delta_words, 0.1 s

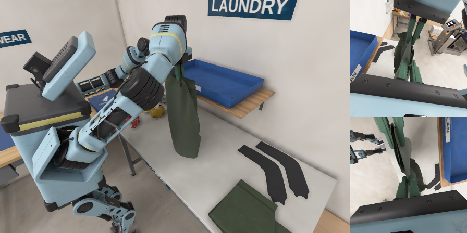R 4 312 715, 4 100 3, 79 -5 61, 7. L -53 318 785, 53 46 -71, -80 0 -60, 8. Base. Camera 860, -3 59 80, 100 6 0

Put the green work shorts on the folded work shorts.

R up 1 near 2 tipaway 0 close 2 L near 1 close 3 B505475501
